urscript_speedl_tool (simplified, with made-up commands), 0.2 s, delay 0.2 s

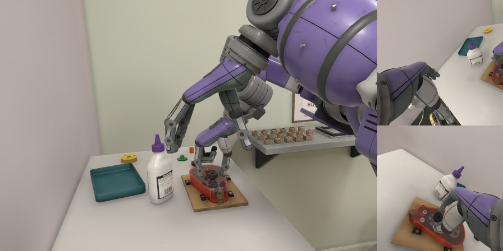R 44 300 739, 0 100 0, -100 0 2, 18, tips 15 24 125, 15 70 126, 7 43 74, -10 40 66. L 28 151 498, 0 100 0, 98 0 -20, 96, tips 15 12 123, 21 -106 124, 4 -106 125, -13 -107 122. Base. Camera 1261, -1 23 97, 100 5 0

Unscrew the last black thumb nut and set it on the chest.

right: speedl(in_tool([0.000, 0.000, 0.000, 0.00, 0.00, 0.00]), a=5)
right: rq_move(232)
right: set_thumb([-0.005, 0.000, 0.000])
right: set_index([0.000, -0.006, 0.000])
right: set_middle([0.000, 0.000, 0.000])
right: set_ring([0.000, 0.000, 0.000])
left: speedl(in_tool([0.000, 0.000, 0.000, 0.00, 0.00, 0.00]), a=5)
left: rq_move(0)
left: set_thumb([0.000, 0.000, 0.000])
left: set_index([0.000, 0.000, 0.000])
left: set_middle([0.000, 0.000, 0.000])
left: set_ring([0.000, 0.000, 0.000])
set_base([0.000, 0.000, 0.00])
